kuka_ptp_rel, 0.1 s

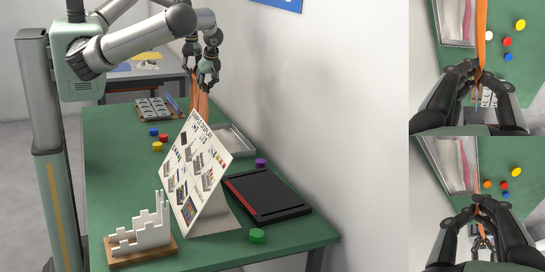R joints 119 32 -111 103 -59 28 -13, 535 -64 1120, 0 33 -94, -100 1 1, 0, tips 0 -6 146, 23 -1 145, 0 10 149, -23 -1 145. L joints 126 28 -118 103 -69 29 163, 529 134 1121, 0 -7 -100, -100 0 0, 0, tips 0 7 145, 23 2 145, 0 -8 149, -23 3 145. Torso joints 787. Base. Camera 85 -1527 1617, 26 87 -43, 96 -29 1

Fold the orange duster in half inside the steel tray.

R: PTP_REL {A1 0.37, A2 -0.36, A3 -0.95, A4 -0.82, A5 -0.82, A6 0.10, A7 -1.18}
L: PTP_REL {A1 -0.35, A2 -1.56, A3 -0.46, A4 -1.23, A5 0.94, A6 0.22, A7 0.46}
L: GRIP(0.5)
